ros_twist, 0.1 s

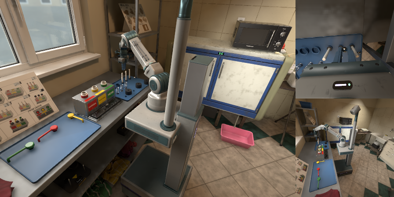R 631 -366 924, 8 -7 -99, 5 -100 8, 16. Base. Camera -289 777 1483, 41 -74 -52, -86 -51 5

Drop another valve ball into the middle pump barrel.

twist: {linear: {x: -0.050, y: 0.218, z: 0.087}, angular: {x: 0.00, y: 0.00, z: 0.00}}
gripper: {position: 0.000}
cmd_vel: {linear: {x: 0.000, y: 0.000}, angular: {z: 0.00}}
